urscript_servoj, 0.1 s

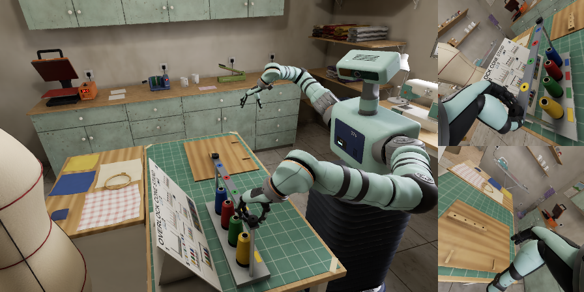R joints 137 116 -104 128 -130 103 -150, 400 -399 1142, 0 0 -100, 91 -42 0, 81, tips 13 -10 103, 18 89 104, 3 90 105. L joints 91 72 -60 65 129 -85 6, 629 349 1120, 0 0 -100, -84 54 0, 25, tips 12 -21 103, 20 -57 105, 5 -58 105. Torso joints 228. Base. Camera 792 816 1607, -15 -86 -48, -98 19 -4
servoj([2.3985, 2.0255, -1.8190, 2.2414, -2.2641, 1.8042, -2.6261]) # right
rq_move(0) # right
set_thumb([0.013, -0.010, 0.103]) # right
set_index([0.018, 0.089, 0.104]) # right
set_middle([0.003, 0.090, 0.105]) # right
servoj([1.5899, 1.2573, -1.0522, 1.1310, 2.2481, -1.4769, 0.1082]) # left
rq_move(177) # left
set_thumb([0.012, -0.021, 0.103]) # left
set_index([0.020, -0.057, 0.105]) # left
set_middle([0.005, -0.058, 0.105]) # left
set_torso([0.228])
set_base([0.000, 0.000, 0.0000])

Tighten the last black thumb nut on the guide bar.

servoj([2.3971, 2.0229, -1.8213, 2.2384, -2.2634, 1.8003, -2.6246]) # right
servoj([1.6652, 1.3166, -1.1942, 1.3318, 1.9503, -1.3865, 0.7144]) # left
rq_move(163) # left
set_thumb([0.012, -0.019, 0.104]) # left
set_index([0.020, -0.060, 0.105]) # left
set_middle([0.005, -0.061, 0.105]) # left
set_base([0.000, 0.000, 0.0001])
